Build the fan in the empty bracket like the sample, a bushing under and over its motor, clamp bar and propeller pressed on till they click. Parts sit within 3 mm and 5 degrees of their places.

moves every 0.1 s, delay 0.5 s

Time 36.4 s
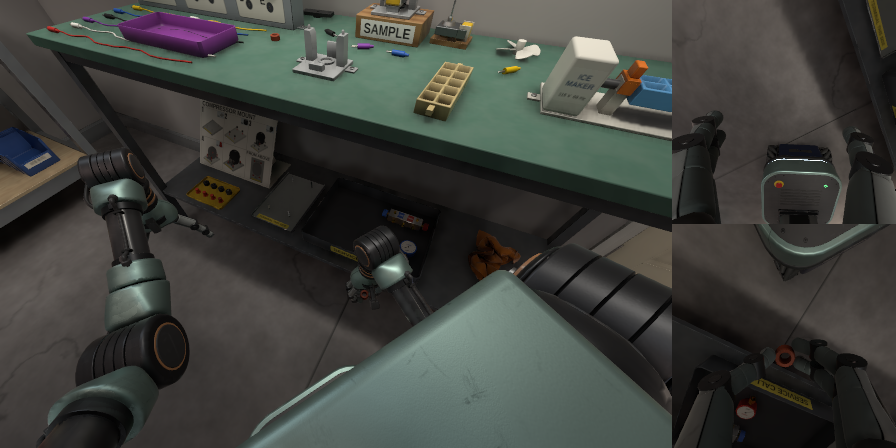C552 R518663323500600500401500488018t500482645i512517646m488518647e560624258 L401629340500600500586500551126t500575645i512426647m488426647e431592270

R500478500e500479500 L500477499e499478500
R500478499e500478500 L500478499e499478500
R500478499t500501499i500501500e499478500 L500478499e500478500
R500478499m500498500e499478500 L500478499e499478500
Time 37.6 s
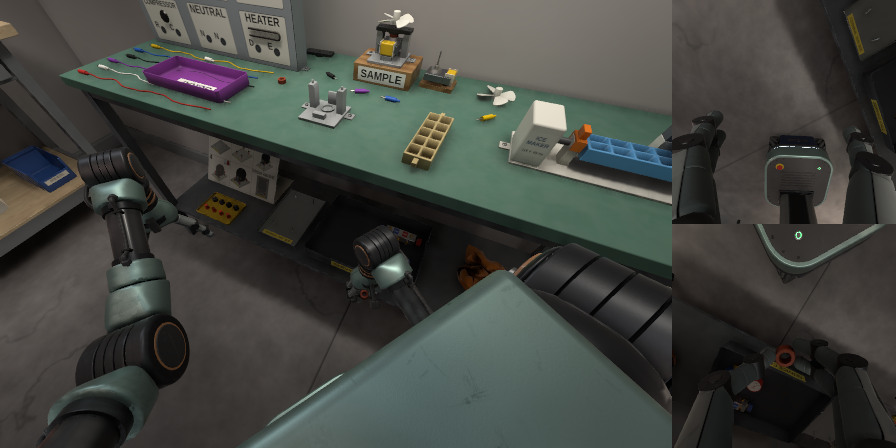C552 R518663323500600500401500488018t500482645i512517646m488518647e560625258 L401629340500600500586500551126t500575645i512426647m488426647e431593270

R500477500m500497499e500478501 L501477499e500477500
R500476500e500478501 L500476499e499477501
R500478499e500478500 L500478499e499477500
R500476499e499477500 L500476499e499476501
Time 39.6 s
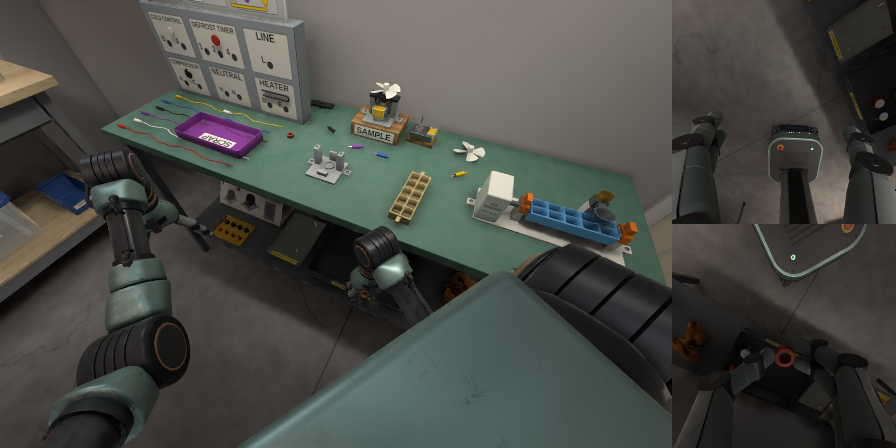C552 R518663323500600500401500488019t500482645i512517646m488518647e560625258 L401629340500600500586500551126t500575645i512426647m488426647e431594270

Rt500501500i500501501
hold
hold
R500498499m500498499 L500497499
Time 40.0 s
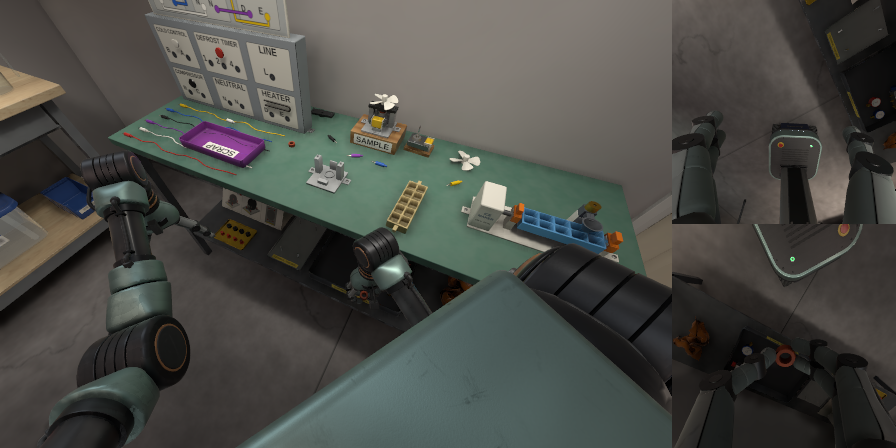C552 R518665323500600500401500488017t500483645i512516645m488518647e560624258 L401631340500600500586500551126t500575645i512426647m488426647e431594270

hold
hold
R500496499m500498500e499497500 L501496499e500496500
R500491499t500501500e499492500 L501491499e500491500
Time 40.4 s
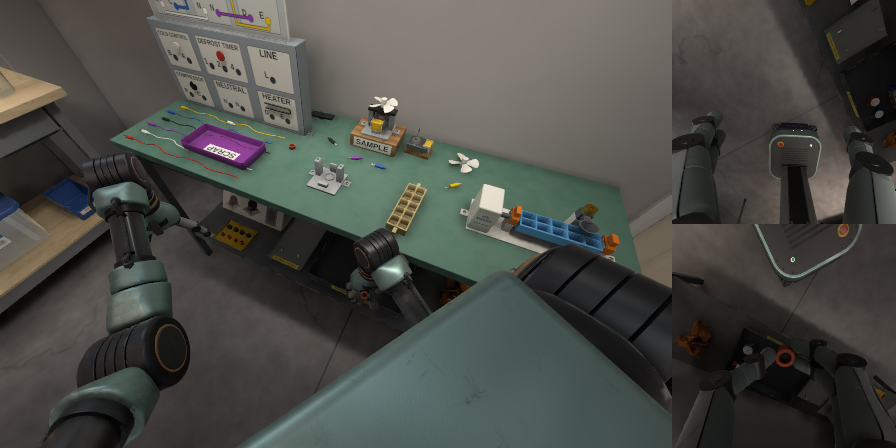C552 R518665323500600500401500488018t500482646i512516646m488518647e560625258 L401631340500600500586500551126t500575645i512426647m488426647e431594270

R500486499e499486500 L500486499e499485500
R500481499e500481501 L500480498e499480500
R500476499t500501499e500478501 L500475499e499477501
R500470499i500501500e499478502 L500471499e499475502
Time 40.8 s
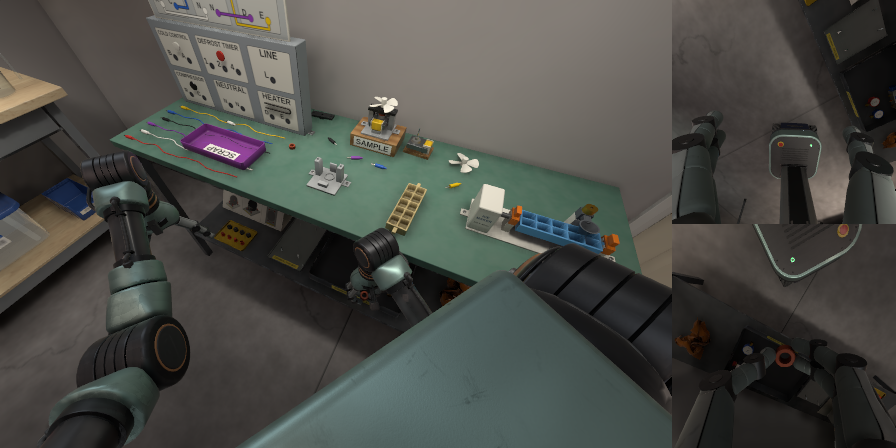C552 R518665323500600500401500488018t500482646i512516646m488518646e560625258 L401630340500600500586500551126t500575645i512426647m488426647e431594270

R500471499e499479502 L500472499e499476502
R500475499e499479502 L500474499e499477501
R500478499e500478501 L500478499e499478500
R500478499e500478501 L500478498e499477500
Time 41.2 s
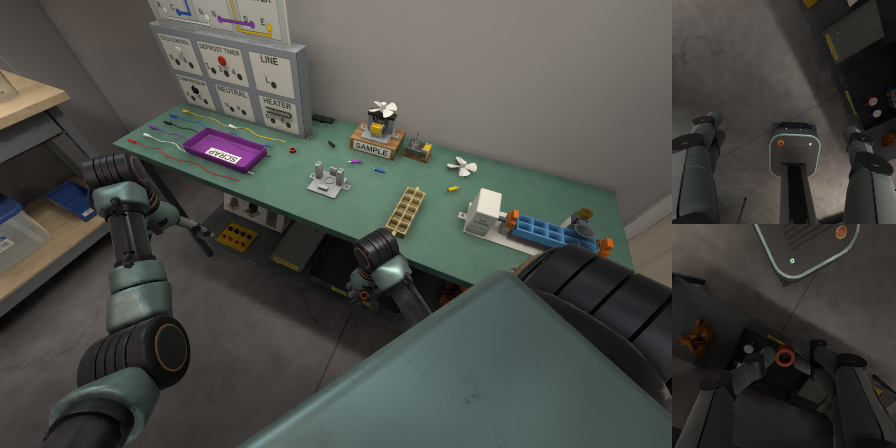C552 R518665323500600500401500488018t500482646i512516646m488518647e560625258 L401630340500600500586500551126t500575645i512426647m488426647e431594270

R500477499e500478501 L500478498e499477500
R500476499e500478501 L500476499e499477501
R500478499e500479501 L500478499e499478501
R500478499e499479501 L501477499e499478501
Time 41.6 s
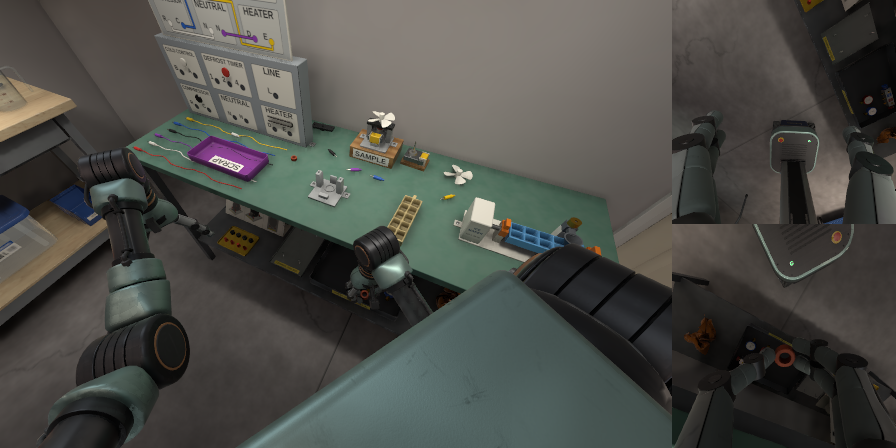C552 R518663323500600500401500488019t500482645i512517646m488518647e560625258 L401629340500600500586500551126t500575645i512426647m488426647e431593270

R500480499e499479501 L501479498e500479500
R500477499e499478501 L500477499e499477501
R500477499e500478501 L500478499e499477500
R500477499e500478501 L500477499e499477501
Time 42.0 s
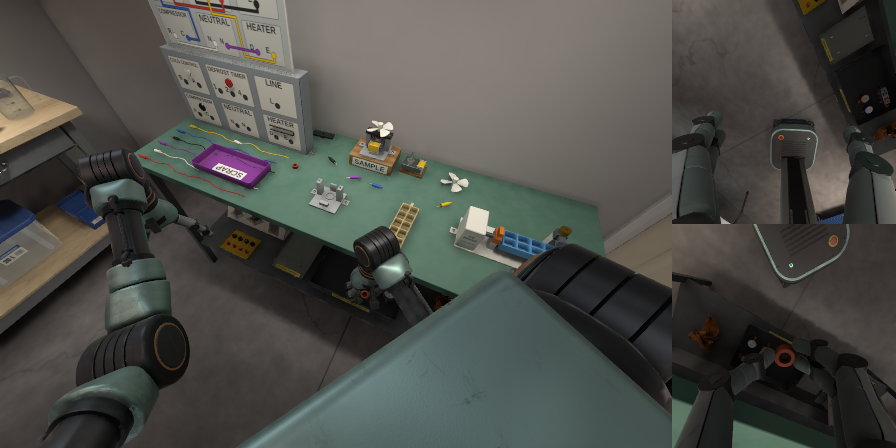C552 R518663323500600500401500488019t500482645i512517646m488518647e560624258 L401629340500600500586500551126t500575645i512426647m488426647e431592270

R500479499e500479501 L500478498e499478500
R501478499e500479501 L500477498e499478500
R500477499e500478501 L500477499e499477500
R500481499e499478500 L501481499e500478500
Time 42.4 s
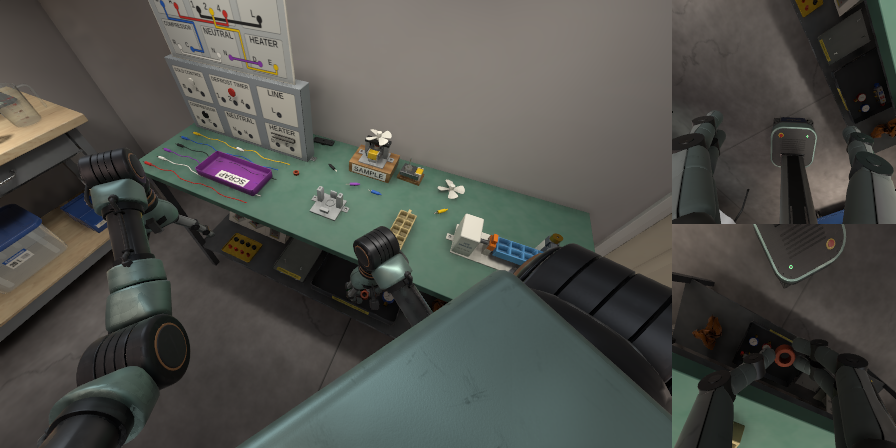C552 R518663323500600500401500488019t500482645i512517646m488518647e560624258 L401629340500600500586500551126t500575645i512426647m488426647e431592270

R500486499e499480499 L501486499e500481499
R500492499e500488499 L500492498e499489499
hold
hold
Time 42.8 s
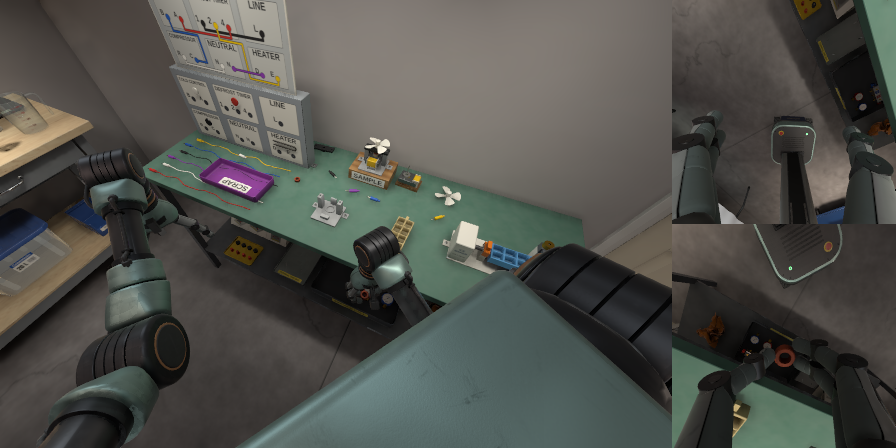C552 R518663323500600500401500488019t500482645i512517646m488518647e561624258 L401629340500600500586500551126t500575645i512426647m488426647e431593270

hold
hold
hold
B502500500
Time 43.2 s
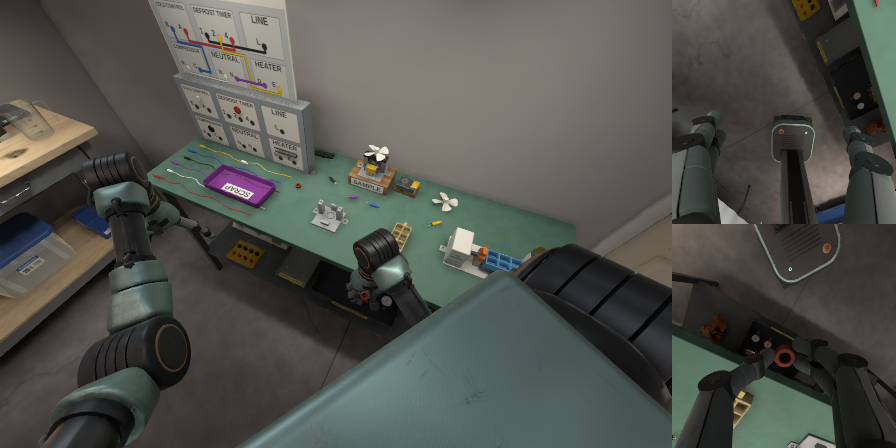C552 R518665323500600500401500488019t500482645i512517646m488518647e560625257 L401631340500600500586500551126t500575645i512426647m488426647e431594270

B509501499
B519503497
B529505495
B537506494
B546507493
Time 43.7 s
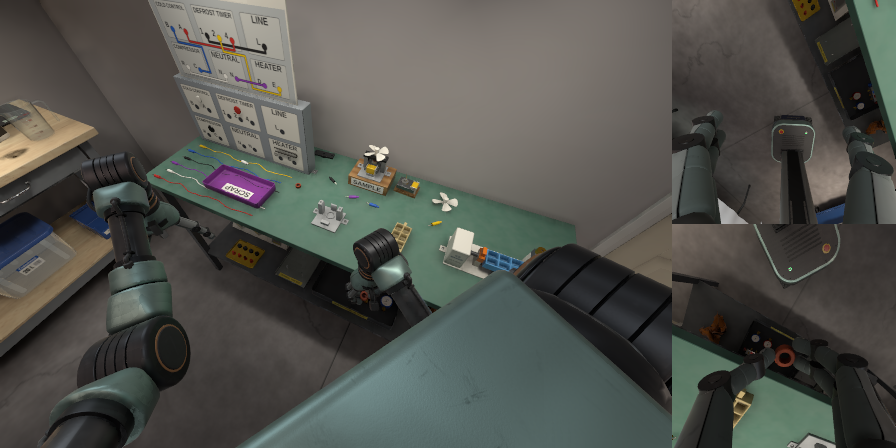C552 R518665323500600500401500488019t500482645i512517646m488518647e560625258 L401631340500600500586500551126t500575645i512426647m488426647e431594270

B552508492
B558509492
B561510491
B565510490
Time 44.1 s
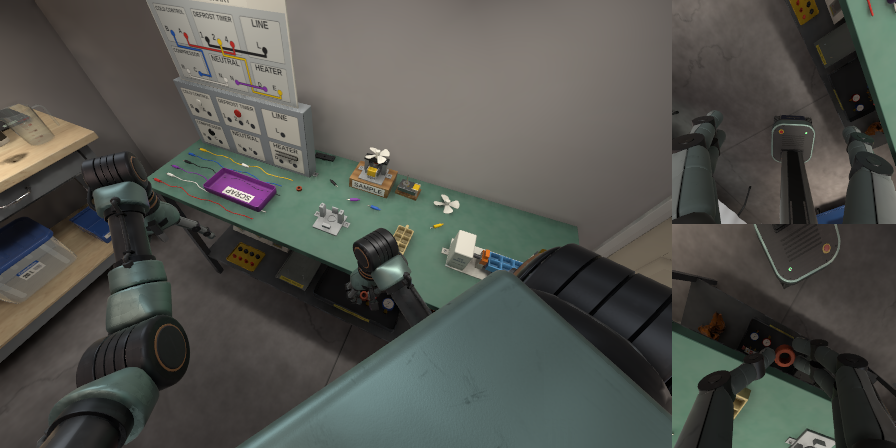C552 R518665323500600500401500488019t500482645i512517646m488518647e558625261 L401630341500600500586500551126t500575645i512426647m488426647e428594273

B566510490
B566510490
B564510490
B560510491
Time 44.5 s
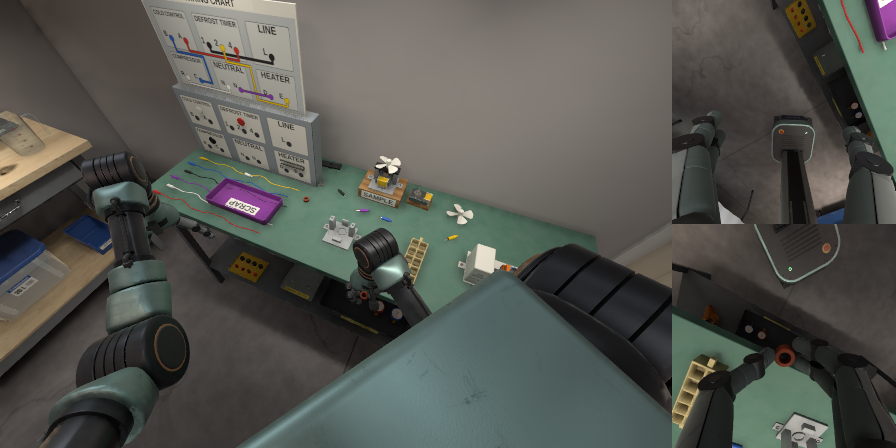C552 R518665323500600500401500488019t500482645i512517646m488518647e558625260 L401631340500600500586500551126t500575645i512426647m488426647e429594273

B556509492
B549508492
B543507493
B536506494
